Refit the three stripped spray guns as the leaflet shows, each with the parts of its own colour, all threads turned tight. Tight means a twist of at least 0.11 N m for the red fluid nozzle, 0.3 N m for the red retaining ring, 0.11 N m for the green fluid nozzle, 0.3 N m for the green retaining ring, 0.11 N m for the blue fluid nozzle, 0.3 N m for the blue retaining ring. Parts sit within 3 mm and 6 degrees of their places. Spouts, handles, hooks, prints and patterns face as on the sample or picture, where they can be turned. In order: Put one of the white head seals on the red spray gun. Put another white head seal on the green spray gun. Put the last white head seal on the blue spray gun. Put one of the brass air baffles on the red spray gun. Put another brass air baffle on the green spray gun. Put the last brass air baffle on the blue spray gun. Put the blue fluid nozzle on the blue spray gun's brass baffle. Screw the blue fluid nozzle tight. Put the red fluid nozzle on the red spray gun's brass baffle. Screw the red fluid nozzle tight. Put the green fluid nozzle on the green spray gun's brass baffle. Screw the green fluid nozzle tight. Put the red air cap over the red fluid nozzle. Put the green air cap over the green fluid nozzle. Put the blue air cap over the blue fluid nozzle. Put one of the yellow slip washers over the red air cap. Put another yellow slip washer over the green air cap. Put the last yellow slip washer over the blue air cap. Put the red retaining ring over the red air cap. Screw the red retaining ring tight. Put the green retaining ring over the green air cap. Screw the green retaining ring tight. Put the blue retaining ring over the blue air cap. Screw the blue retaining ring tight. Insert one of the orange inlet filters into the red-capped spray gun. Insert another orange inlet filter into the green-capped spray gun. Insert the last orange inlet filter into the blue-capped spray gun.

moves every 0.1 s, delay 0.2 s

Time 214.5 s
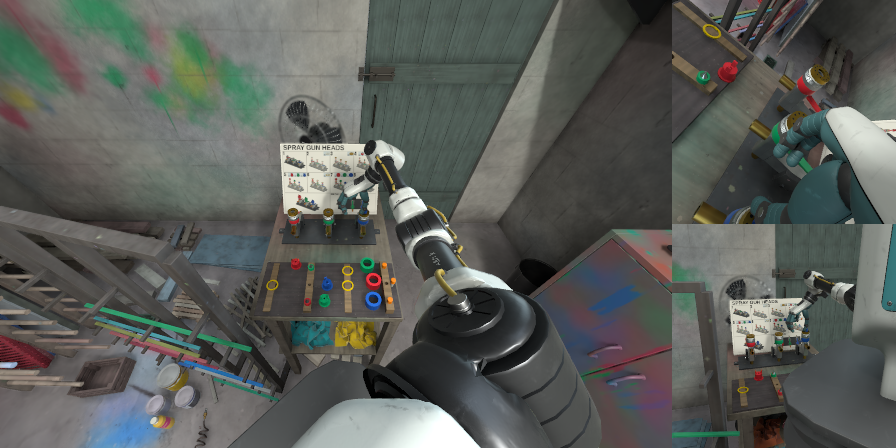C546 R516640407500600499400499497038t521523623i524577625m506577626r490540566l479539559e546592333 E460545

R510499501500501500500t494491500
R510498497t498490501
R509498494t501491501
R506498492500501500500t505493501
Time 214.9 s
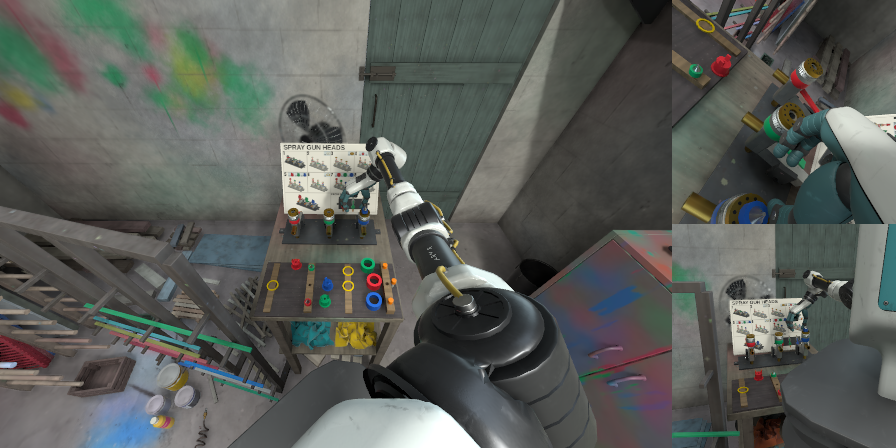C546 R519640409499600500400499498040t508522623i524577625m506577626r490540566l479539559e546590333 E460545

R505498490t507495501
R502498488500501500500t509497501
R498498488500501500500t509501501
R494498490t509504501
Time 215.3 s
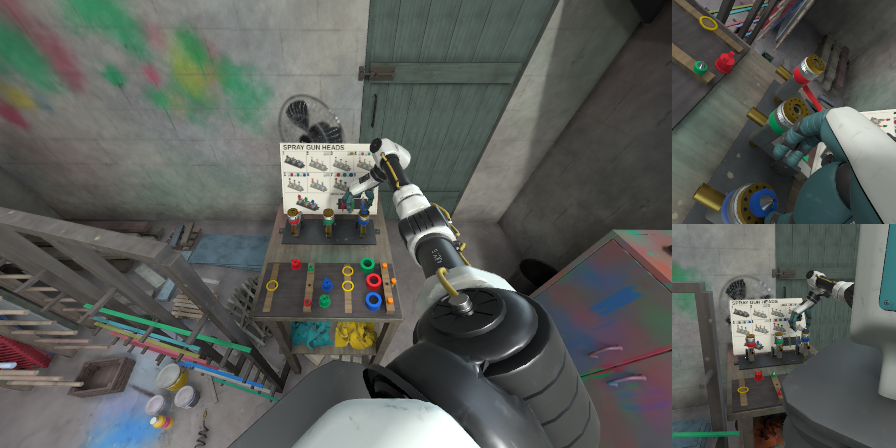C546 R521640407500600500400500499050t508511624i524577626m506577626r490540566l479539559e551592331 E460545

R491498492500501500500t506507500
R490498496500502500500t503508500
R491498499t500509500
R492498502t498507500
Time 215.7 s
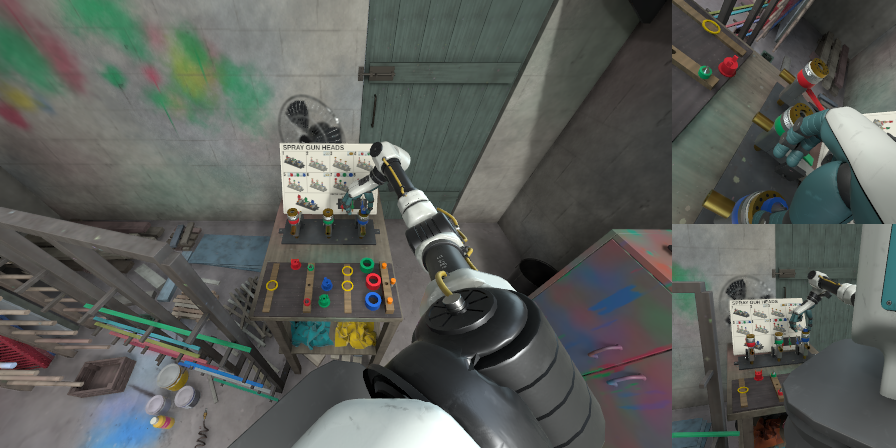C546 R519640405500600500400500500050t519512625i524577626m506577626r490540566l479539559e553594329 E460545

R493498504t496506499
R496498507500501500500t494504499
R499498508t492502499
R502498508501501500500t491499500
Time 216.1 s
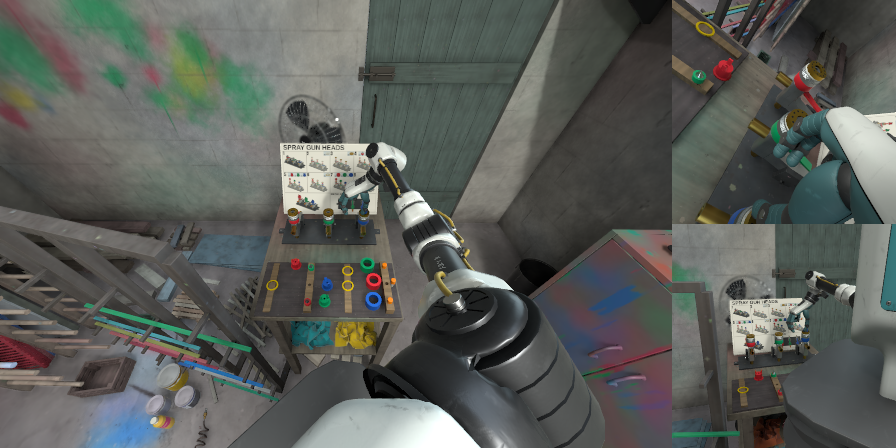C546 R517640406500600499400500502042t522520624i524577626m506577626r490540566l479539559e550594331 E460545

R505498507t492496500
R508498506t493494500
R510498504500501499500t495491501
R512498500t496489501
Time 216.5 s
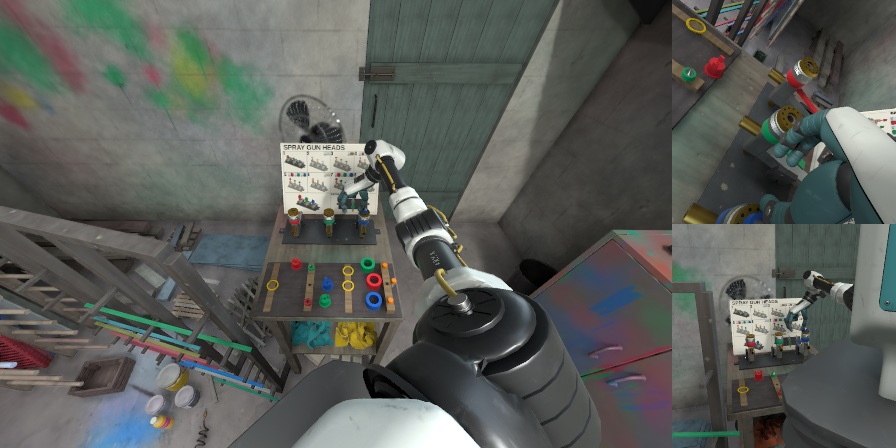C546 R517640409499600500400499503037t515525623i524577625m506577626r490540566l479539559e547591333 E460545

R512498496t499489501
R512499492500501500500t502489501
R509499489500502500500t505491501
R504498487t507495501
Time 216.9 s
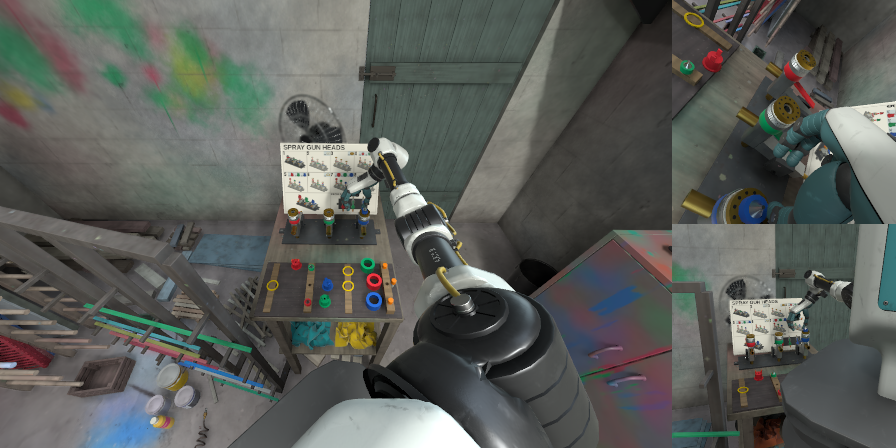C546 R520640410500600500400500504044t508517624i524577625m506577626r490540566l479539559e549591332 E460545

R502497487t506499501
R508498493500501500500t504502500
R517498499t502505500
R516498502t500505500
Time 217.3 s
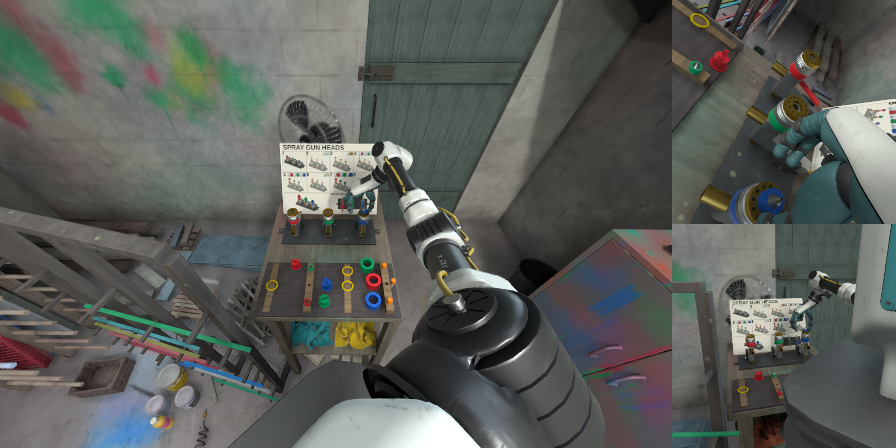C546 R522640406500600500400500505051t515511625i524577625m506577626r490540566l479539559e556593329 E460545

Rt499504500
hold
hold
hold
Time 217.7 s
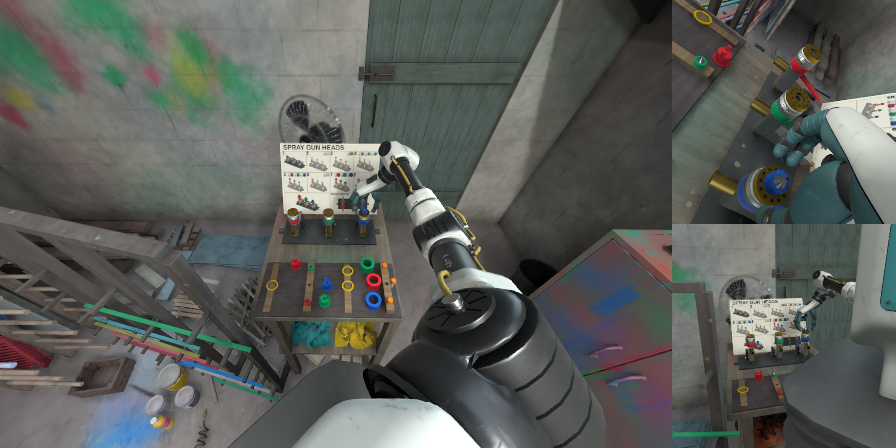C546 R527640407500600499400500506046t515516625i524577625m506577626r490540566l479539559e557592329 E460545

hold
hold
R500499499
hold
hold
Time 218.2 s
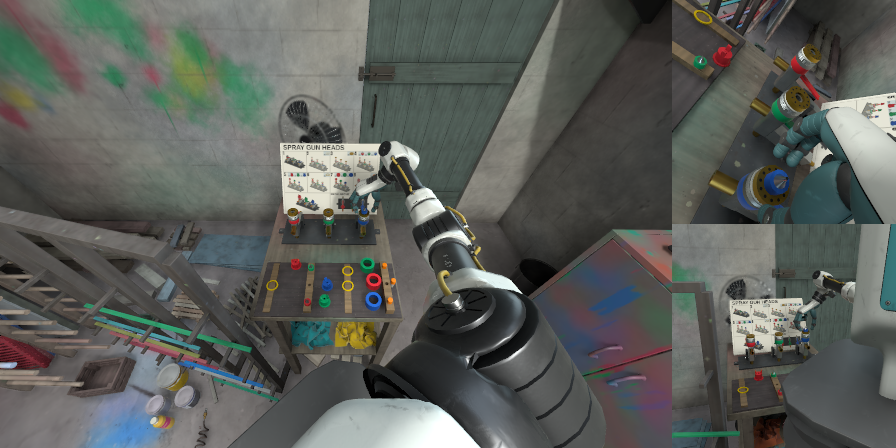C546 R527640407500600499400500506045t515516625i524577625m506577626r490540566l479539559e557592329 E460545

hold
R489497497
R481497496500498500500
R480498494
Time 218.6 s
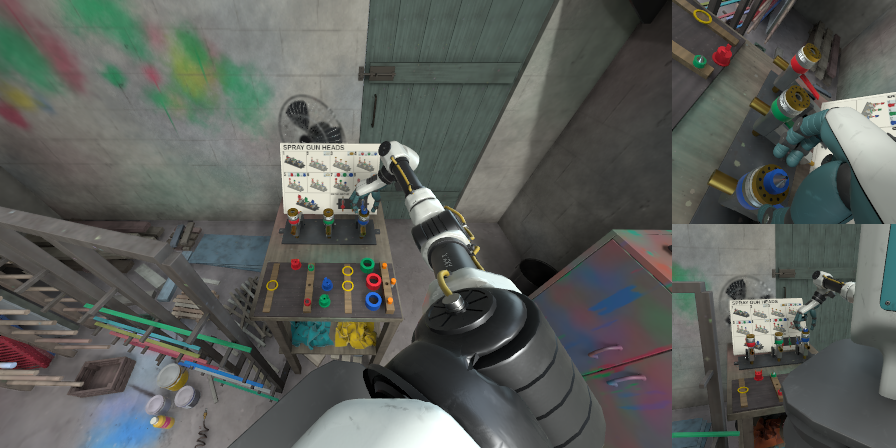C546 R526640407500600499400500506045t515516625i524577626m506577626r490540566l479539559e556592330 E460545

R486498493500497500500
R490499492500497500500t501505500
R490498494500497500500t502509500
R489498496500497501500t501511499
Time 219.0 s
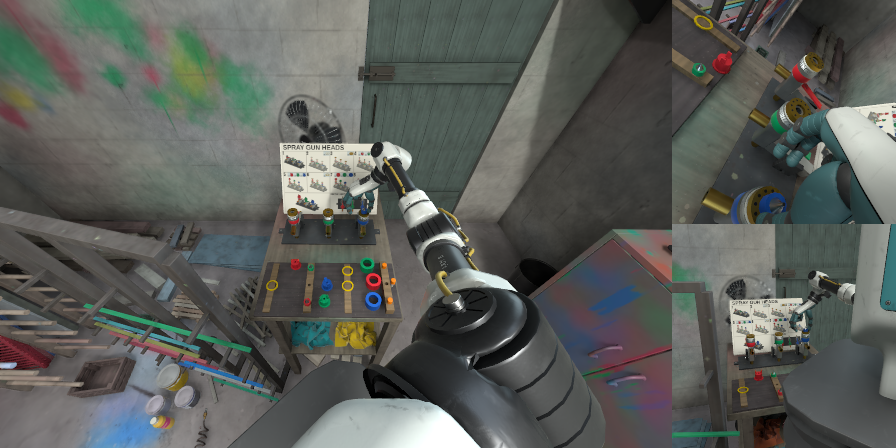C546 R520640406500600499400500503053t514509625i524577626m506577626r490540566l479539559e553594329 E460545

R488498499501497501500t500513499
R489498502501497501500t498515499
R491498505t495515498
R495498508500497500500t493511498
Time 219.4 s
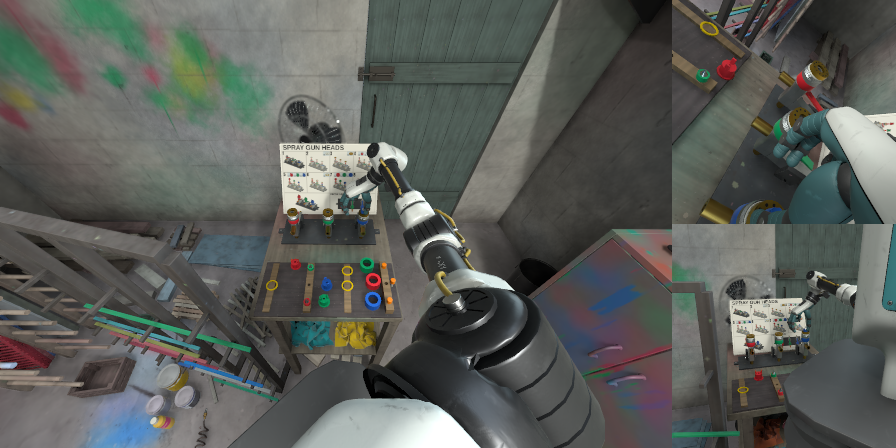C546 R517640405500600500400500499047t521515625i524577625m506577626r490540566l479539559e551594330 E460545

R497498509t490507499
R501499507500497500500t497497501
R504498505500497500500t500493501
R507497503500497500500t502493501
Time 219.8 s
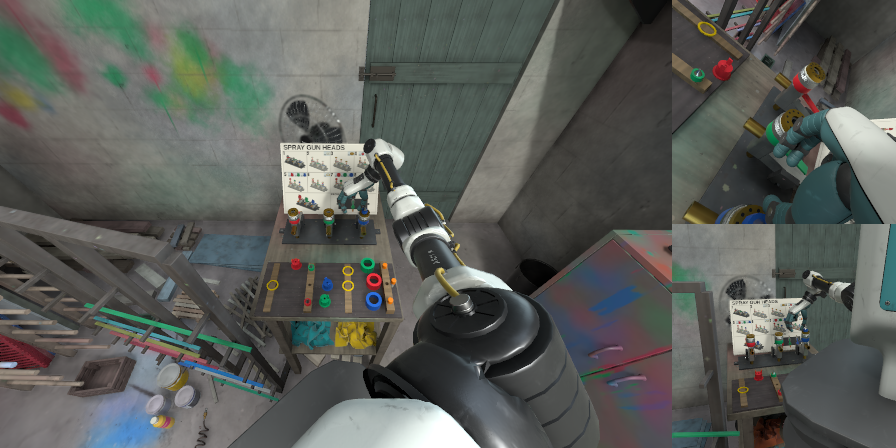C546 R516640408499600499400499496037t513524624i524577625m506577626r490540566l479539559e545590333 E460545

R509497500500497499500t502493501
R511498496501497499500t502493501
R512498493
R513499491500498500500t503489501
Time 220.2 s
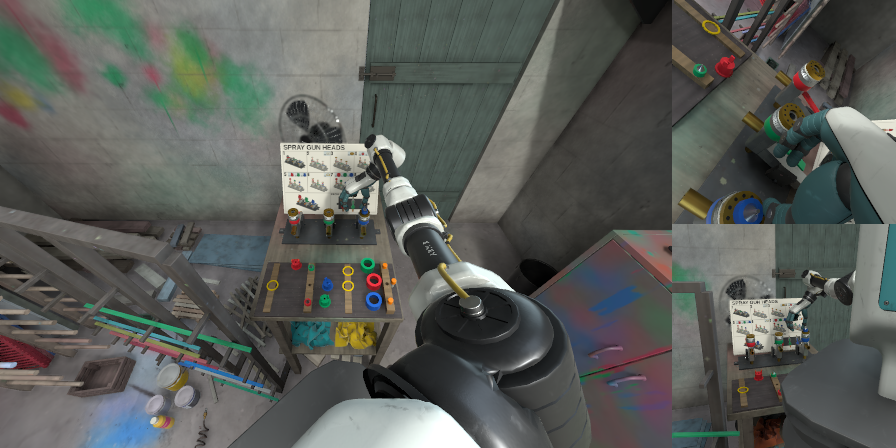C546 R519640410499600500400499492038t513524624i524577625m506577626r490540566l479539559e542586336 E460545

R512499488499498500500t505487501
R509499485499498499500t507485501
R508499484499498499500t510484501
R513500490499498499500t514487502
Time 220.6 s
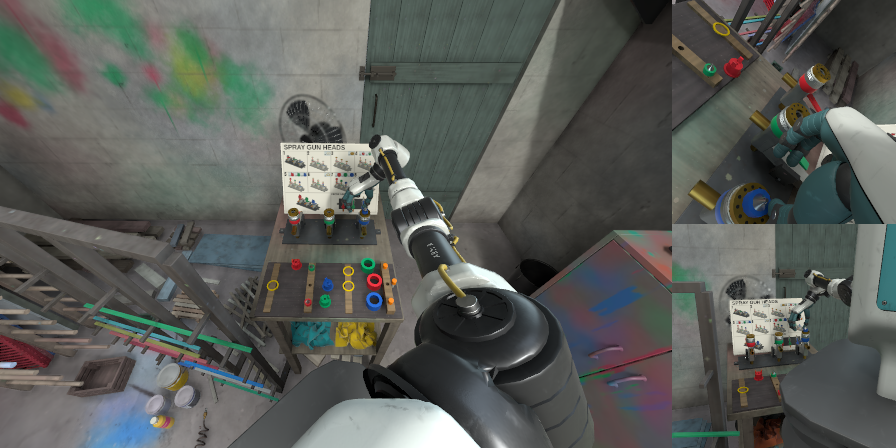C546 R522640408499600500401499488041t506521623i524577625m506577626r490540566l479539559e547588334 E460545

R516499499500498500500t509497501
R513498503t499506500
Rt496508500
hold
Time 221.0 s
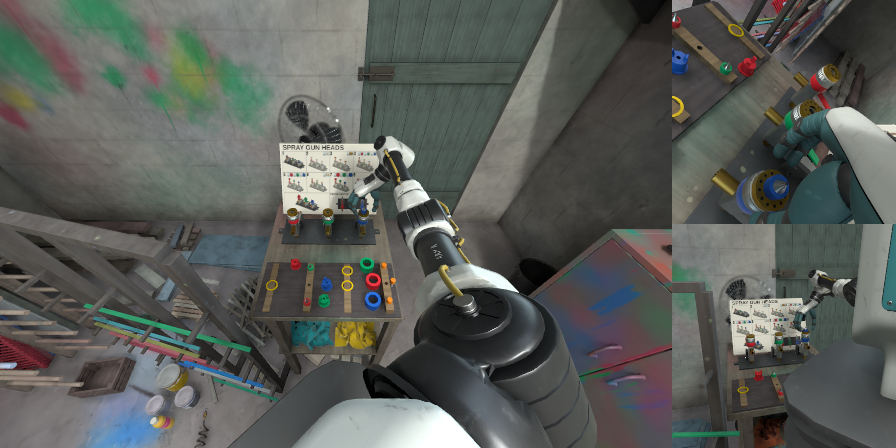C546 R527640407500600500401500486052t520510625i524577626m506577626r490540566l479539559e546586335 E460545

Rt498504500
hold
hold
hold
R500497496
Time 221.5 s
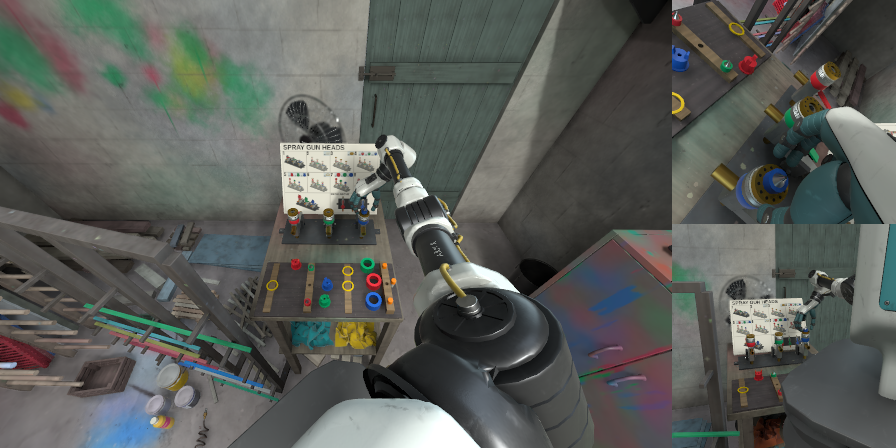C546 R527640407500600500401500486045t515517625i524577625m506577626r490540566l479539559e546586335 E460545

hold
hold
hold
Rt500505500i500495500m501494500
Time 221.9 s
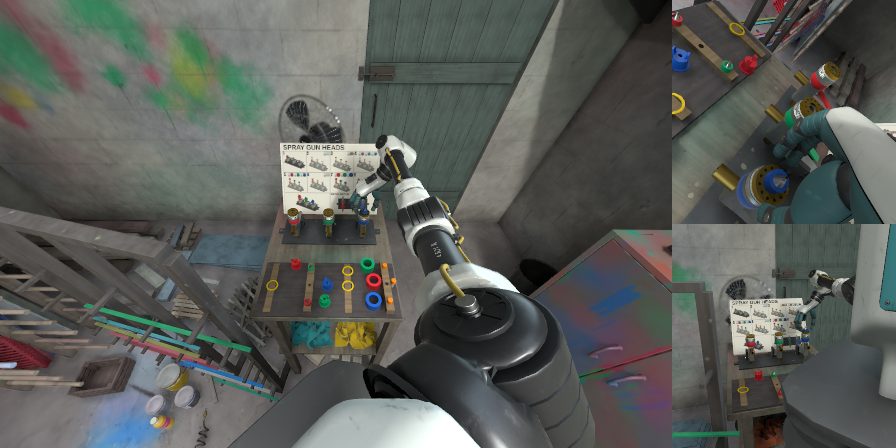C546 R527640407500600500401500486044t515517625i524577625m506577626r490540566l479539559e547586335 E460545

hold
Rt500505500i500495500m500494500
Rt499505500i500494500m500494500
Rt499505500i500494500m500494500
Rt500506500i500494500m500494500
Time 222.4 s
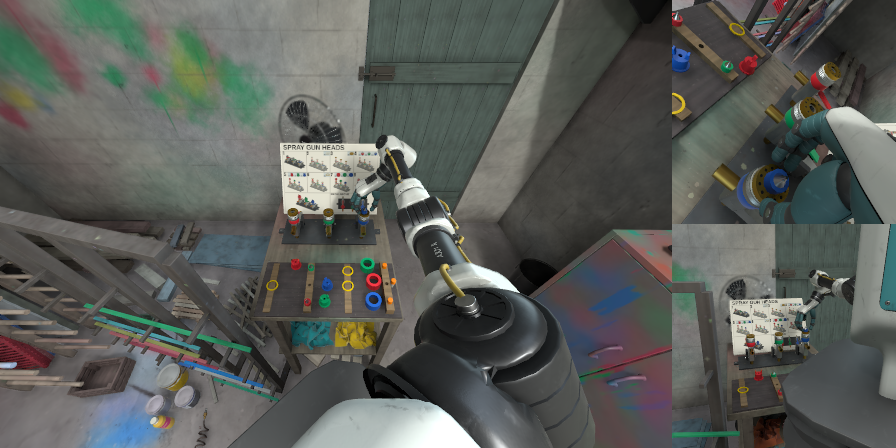C546 R527640407500600500401500486031t515523625i524570626m506569626r490540566l479539559e547586335 E460545

Rt500506500i500494500m500494500
Rt500506500i500494500m500494500
Rt500506500i500494500m500499499
R500498497t500501500i499494500
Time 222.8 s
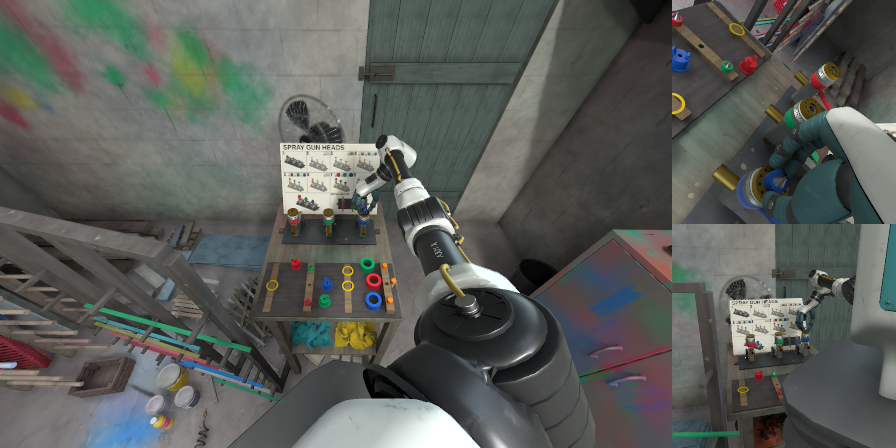C546 R527640407500600500401500486018t515530625i524562626m507563627r490540566l479539559e547586335 E460545

Rt501514495i498494497m499491496r500500499
Rt502525490i497489495m499485494r500500497l500500498
Rt503527489i498488495m499484494l501500497
Rr500500497
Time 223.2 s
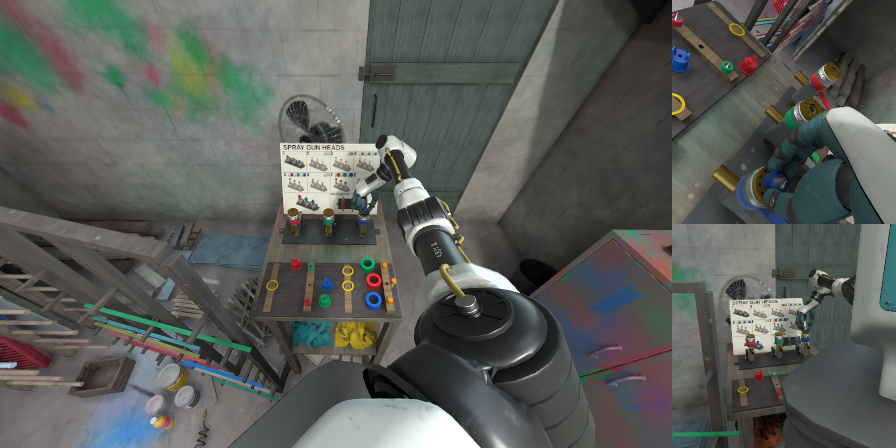C546 R527640407500600499401500486014t515532624i524560625m506562625r490540565l479539559e547586335 E460545

Rr500500497l501501497
Rr500500497
Rt502525490r500500497l500500498
Rr500500497l500500498
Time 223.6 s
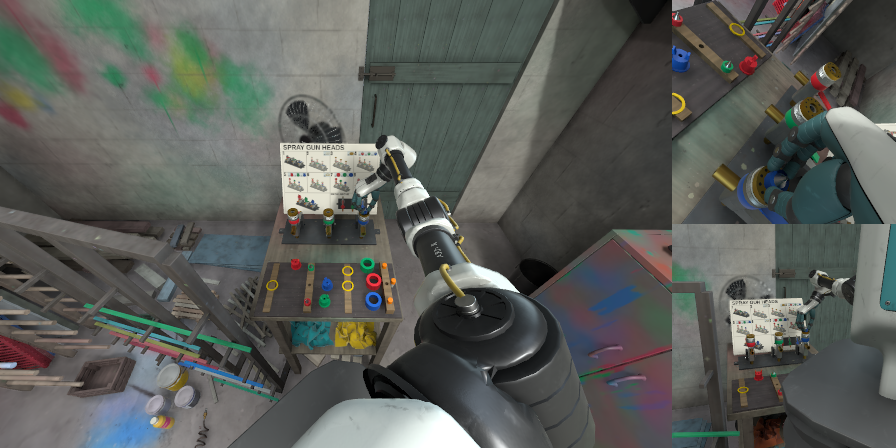C546 R527640407500600500401500486013t515533624i525559625m506562626r490540561l479539555e547586335 E460545

hold
hold
R500498498500510500500r499501498l500501499
R500498498501521500500
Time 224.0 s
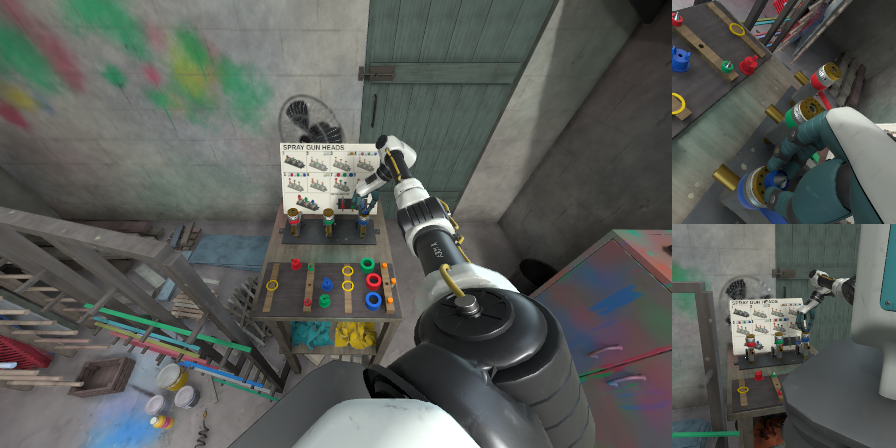C546 R527640407500600500401500486013t515533624i525559625m506562626r491540558l479539553e547586335 E460545

R500497497501529500500t502528488i497487495m500485493l500501499
R500497498501531500500t503531486i496485494m500483492r500502499l500501499
R500498498500532500500t505534484i496484493m499480490
R499497498500532500500t507534484
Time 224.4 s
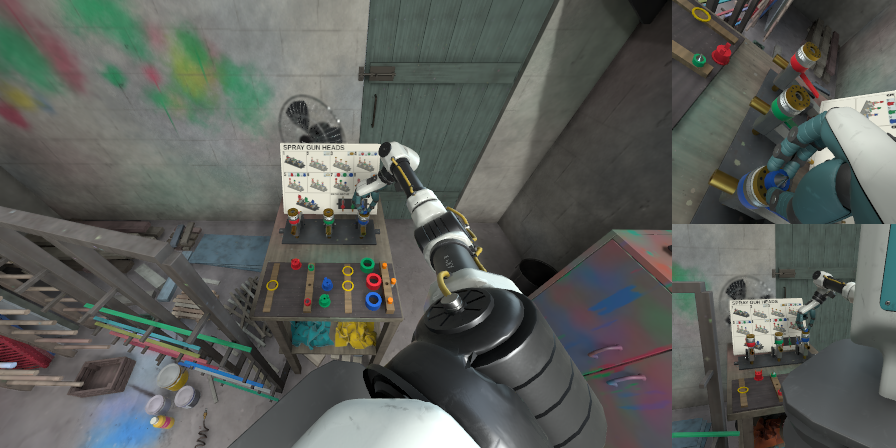C546 R527640407500600500402500518012t513533624i525559625m506563626r490541557l478541551e562593327 E460545

R499497499500533501500l500501500
R499497500501533501500
R500497499501532500500
R500497499501532500500
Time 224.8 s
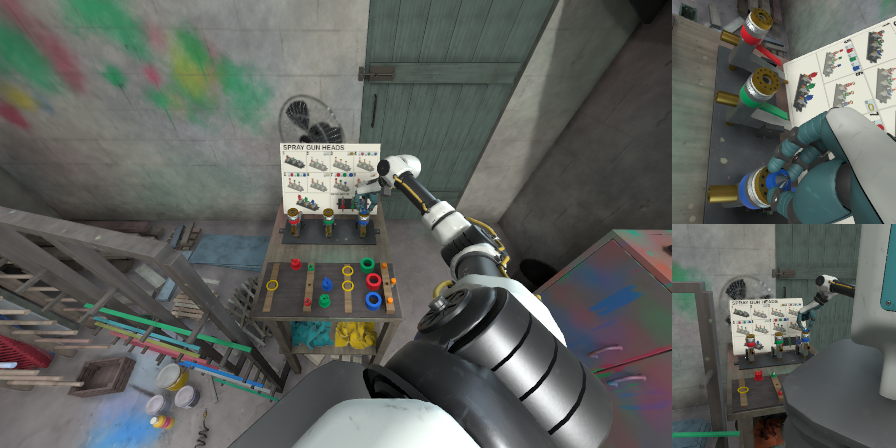C546 R527640407499600499418500557011t513534624i524559625m502561625r490543556l478542551e574595319 E460545

R500497499500532500500
R500497499500532500500
R500497499500532500500t506533484i496483493
R501497499500533499500
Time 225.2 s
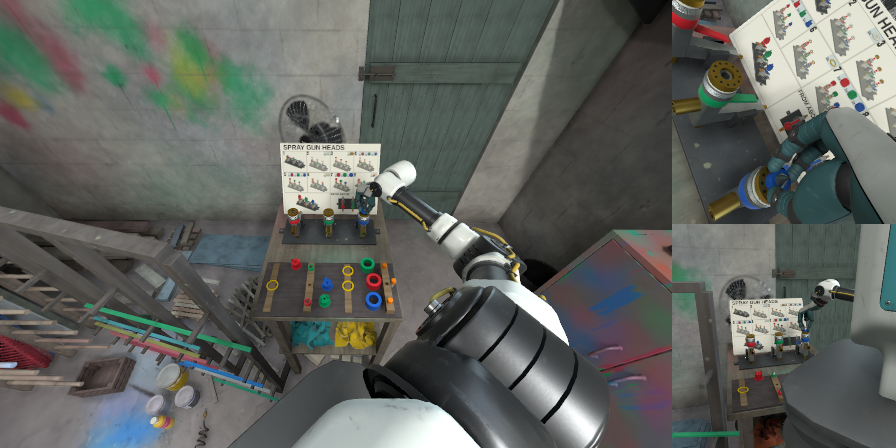C546 R527640407499600500448500586011t513534624i524559625m502561626r490543556l478542551e576598314 E460545

R501497499500533499500
R502497499500532499500
R502497499500532499500
R503497499500532499500
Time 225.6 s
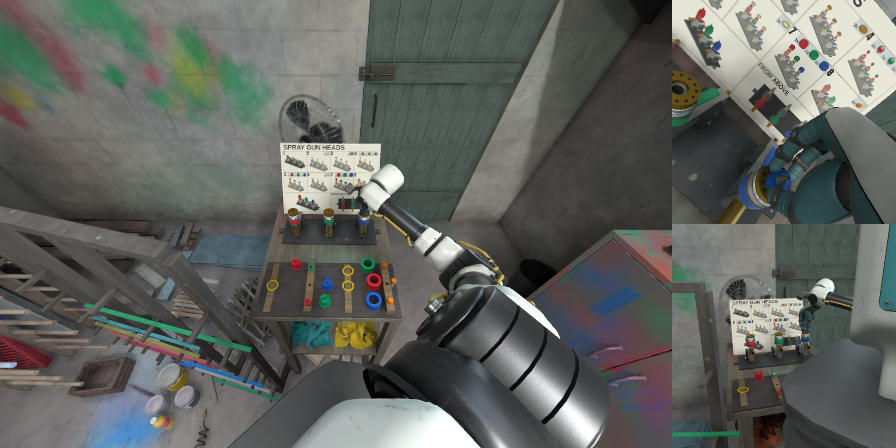C546 R527640407499600500489500599011t513534624i523560625m501561626r490543556l478542551e569606312 E460545

R503497498500533499500
R503497498500533499500
R503497498500533499500t504533485i497481492m504481490
R503497497499532499500
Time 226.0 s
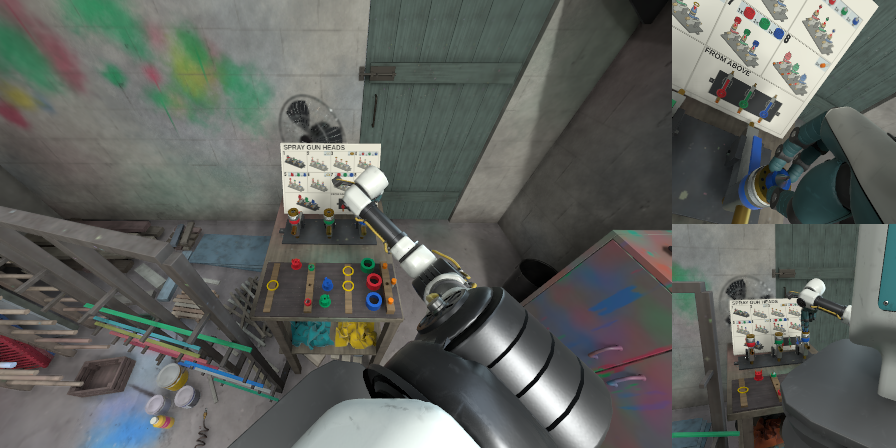C546 R527640407499600501531500595011t514534624i523560625m501560625r490543556l478542551e555613312 E460545

R503497497499532499500
R500497497499532500500t503535483m496483491
R500497497500532499500
R501497496500533499500
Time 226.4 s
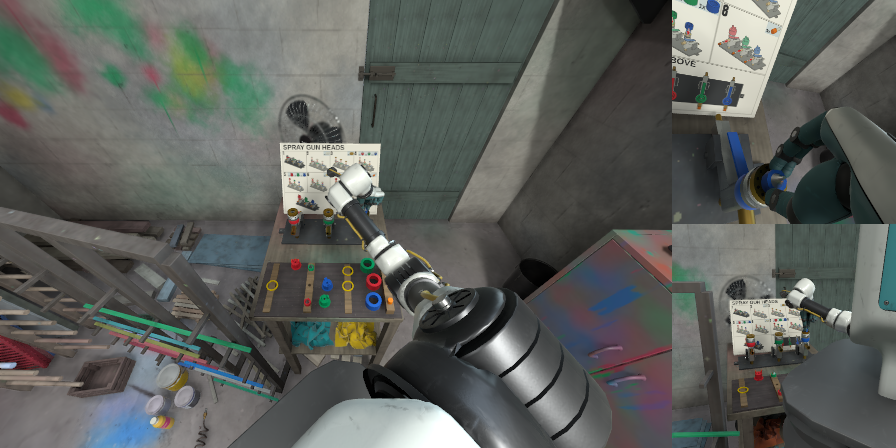C546 R527640407499600501567500574014t512532624i522561626m509561626r490543556l478542551e540614315 E460545

R501497496499533500500t509535483m498483491
R501497496499533500500
R501497496499532500500t512534484i499480491
R501497496499532500500
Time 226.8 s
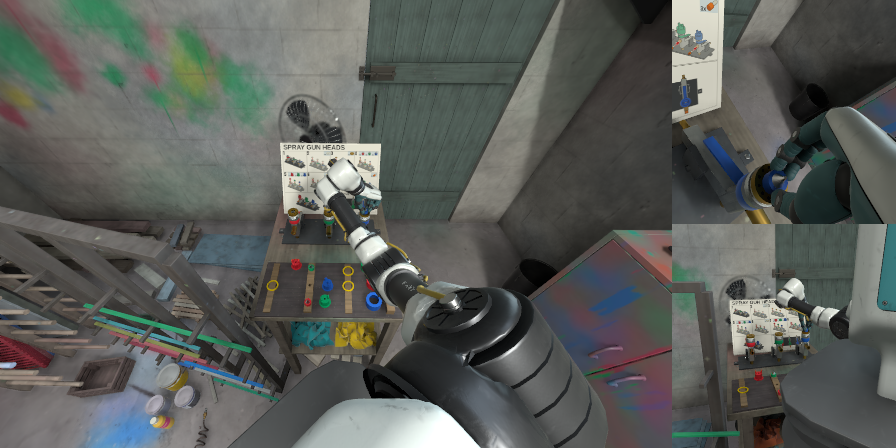C546 R527640407500600501592500538012t509533624i522561626m505560625r490543556l478542551e528609320 E460545

R501497497499532500500
R501497498499532500500t513534484i495480491m501487494
R501497498499524500500
Rt516534484i493481491
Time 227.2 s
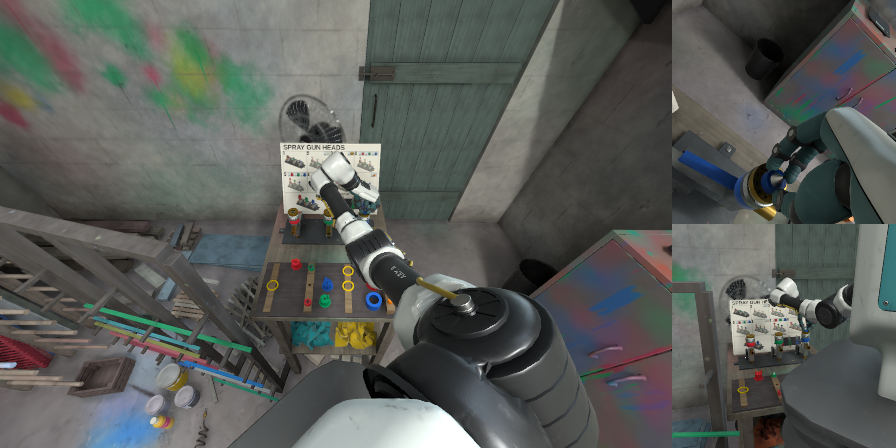C546 R527640407500600500600500497008t507534623i527558625m505558624r490543556l478542551e518599328 E460545

hold
Rt518534484i493481491
R500497498
Rt519535483i499480492m499489495
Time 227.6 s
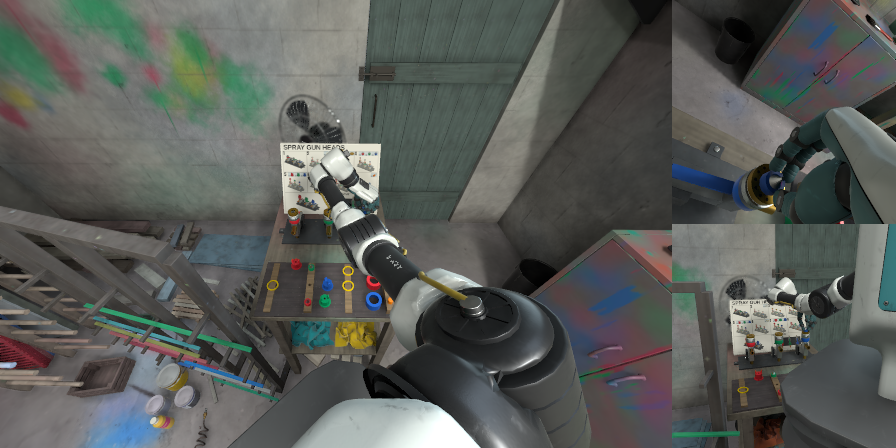C546 R527640407501600500599499487009t507534623i521560625m506557624r490543556l478542551e516595330 E460545

hold
Rt513524491i500487495m499493497
Rt502506499i499496499m500499499
R500498500t499498500i499501500m501502500
Rt500496500i499503500m501504500
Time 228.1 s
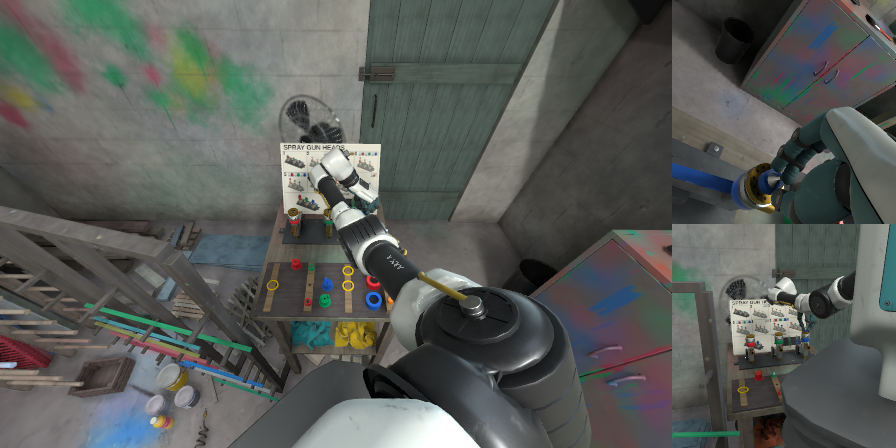C546 R527640407501600500599499487010t508533624i521561626m506556624r490543556l478542551e516595330 E460545

Rt502493499i499506499m500508500r500500501l500500501
Rt506491500i501511499m500512500r500499502l501498503
Rt506493501i501505500m500511501r500498506l501497504
Rt505498501m500505501r500499504l500499504
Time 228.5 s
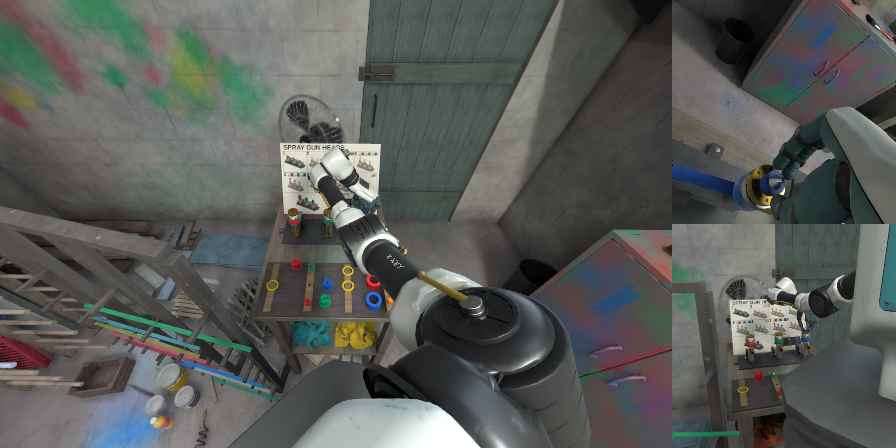C546 R527640407500600500599500487026t509526623i520568625m506565624r490542557l478541552e516594330 E460545

Ri503498501l500500503
Ri503499500m500499500r500500502l500500503
Rt501501500
Rr500500502
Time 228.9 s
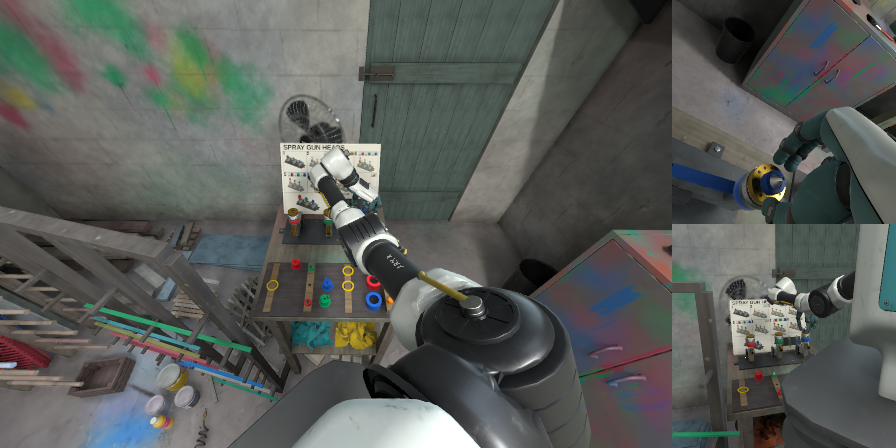C546 R527640407500600500599500487031t514524624i523569626m506570625r490541562l478540557e516594330 E460545

Rr500500502l501500501
R500497498r500500502l501500501
R500497498500497500500
R500498498500488500500r500499501l500499501
R500499498501477500500r500499501
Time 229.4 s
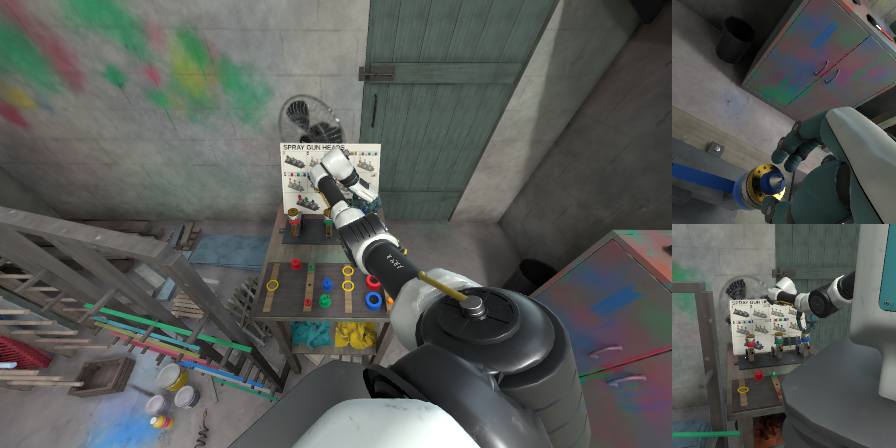C546 R527640407500600500599500488030t515524624i524569625m506570625r490541565l479540559e516595330 E460545

R500498498501466500500
R500498498500459500500
R500498498500456500500
R500498498500456500500
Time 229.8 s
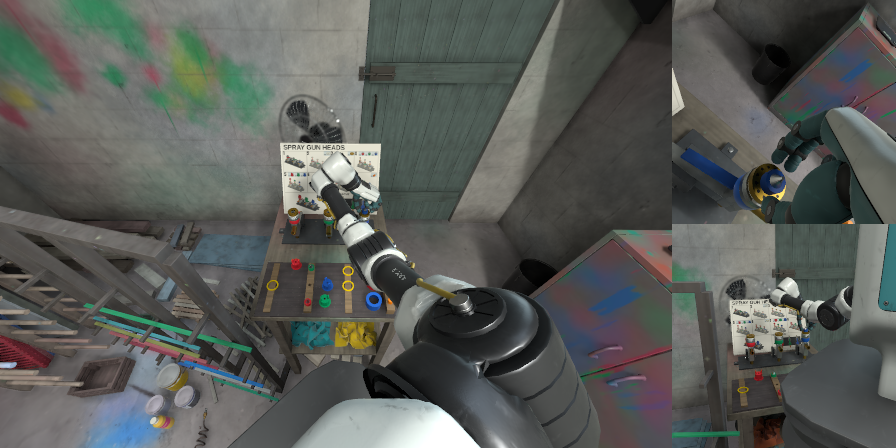C546 R527640407500600500596500528030t515524624i524569625m506570625r490540566l478539560e525607323 E460545

R500497498500456500500
R500497499500456500500
R500498499500455500500
R499498498500455500500
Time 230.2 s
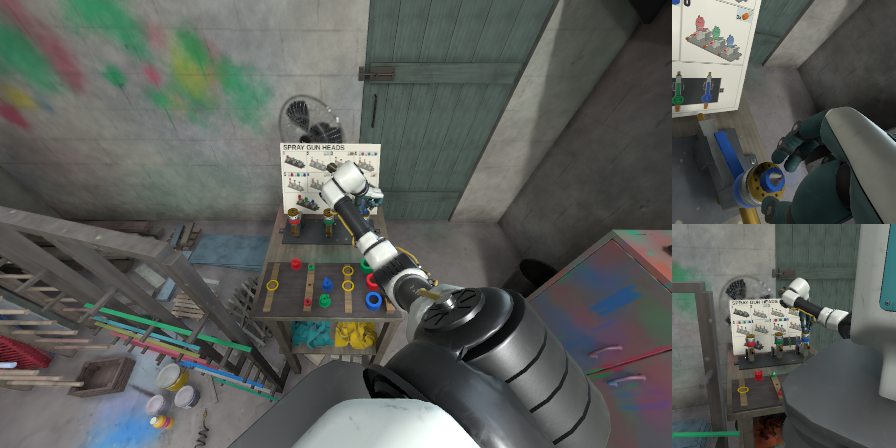C546 R527640407500600500564500577030t515524624i524569625m506570625r490540566l478539560e541614315 E460545

R499498498500456500500
R499497499500457501500
R500498499500457501500
R500498499500458501500
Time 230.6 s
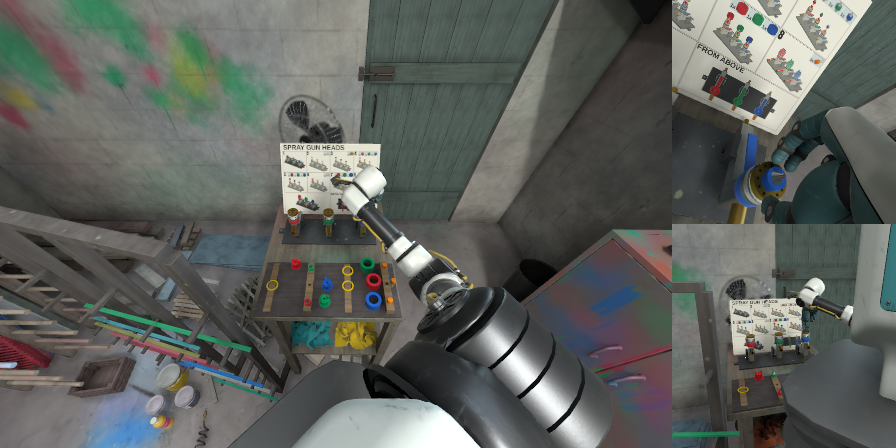C546 R527640407501600500510500600030t515524624i524569625m506570625r490540566l478539560e561610312 E460545

R500498499500463501500
R500497500500471501500
R500498500500484500500
R500498500
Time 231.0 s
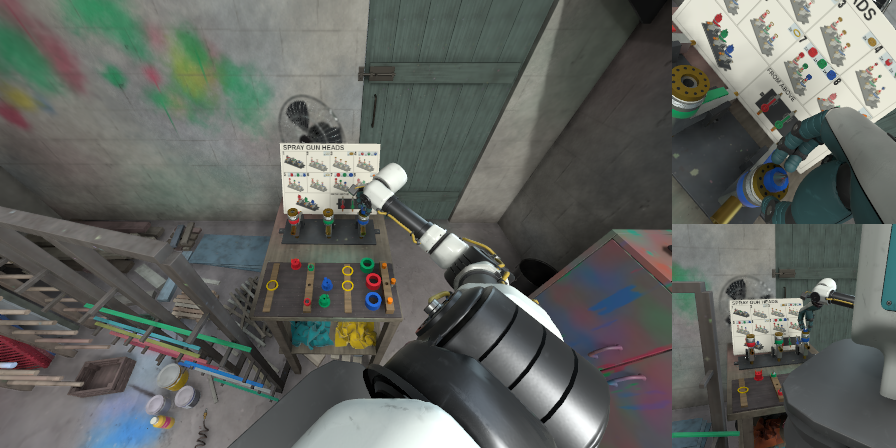C546 R527640407500600500460500592030t515524624i524569625m506570625r490540566l478539560e575600313 E460545

hold
hold
hold
hold
R500499500
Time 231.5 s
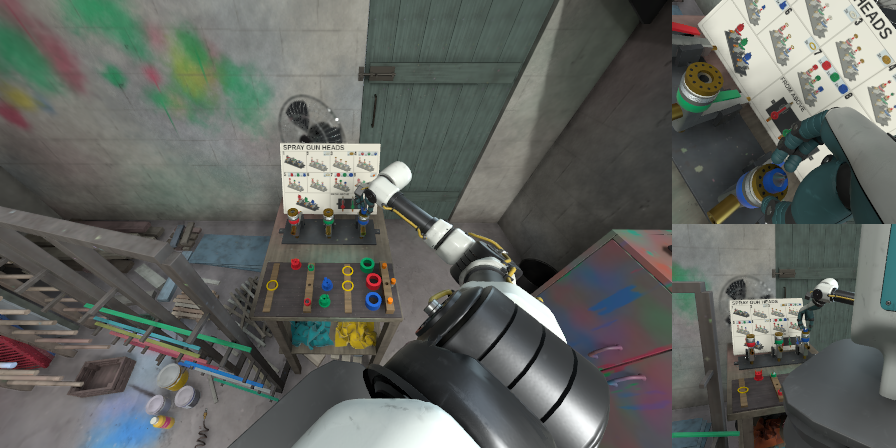C546 R527640407500600500456500590030t515524624i524569625m506570625r490540566l478539560e576599314 E460545

R499500501
hold
hold
hold
Rt500504500i500496500m500495500
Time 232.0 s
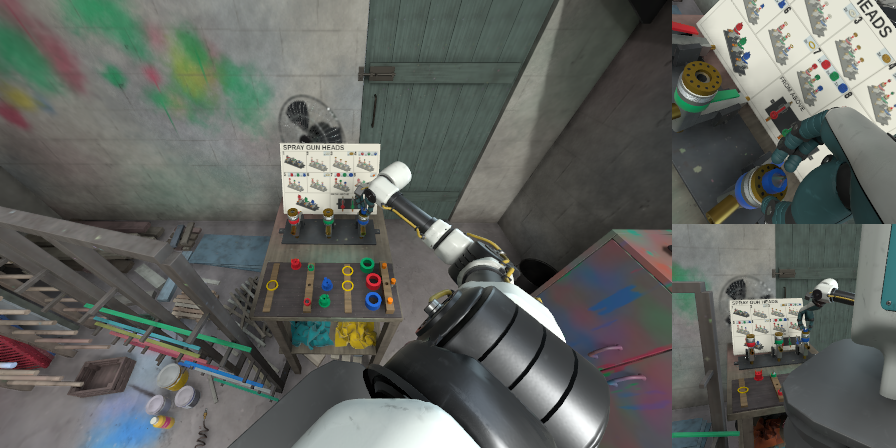C546 R527640407500600500456500590030t515524624i524569625m506570625r490540566l478539560e575600314 E460545

R500499499t500505500i500495500
Ri500495500m500495500
Rt500504500i500495500m500495500
Rt500504500i500495500m500495500
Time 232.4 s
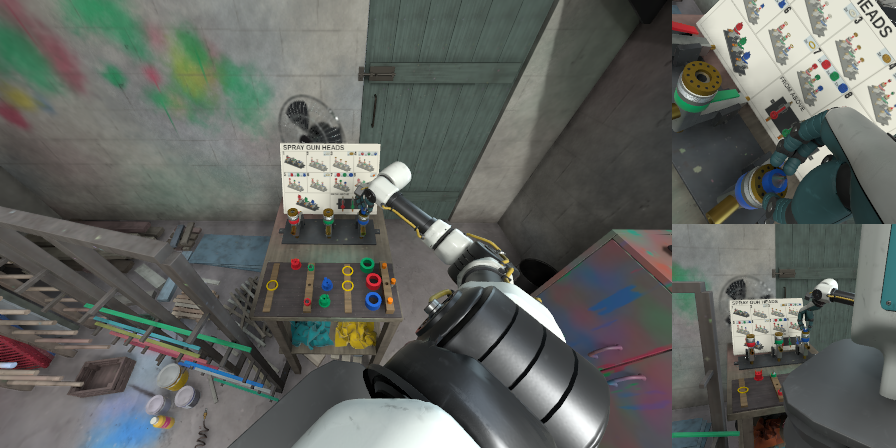C546 R527640407500600500456500590021t515528624i524565625m506565625r490540566l478539560e575600314 E460545

Rt500504500i500497500m500498500
R499499498t501507498i499497499m500497498
Rt502520493i498490496m499491495r500501498l501501498
Rt504532486i497484493m499485492r500500497
Rt504533485i497483493m499483492r500500497l501500497
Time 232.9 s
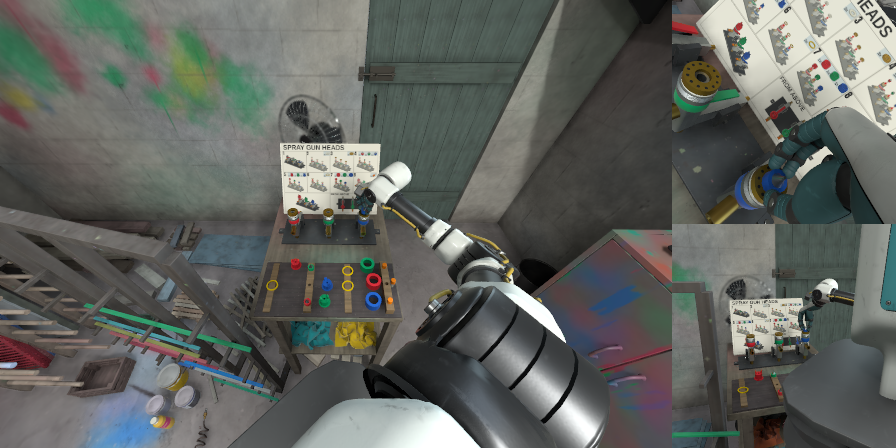C546 R527640407500600500456500590015t515531624i524562625m506562625r490540565l479539559e575600314 E460545

Ri497482493r500500497l501500497
Rr500500497
R499497499m499483492r500500497l500500498
Rr500500497l500500498
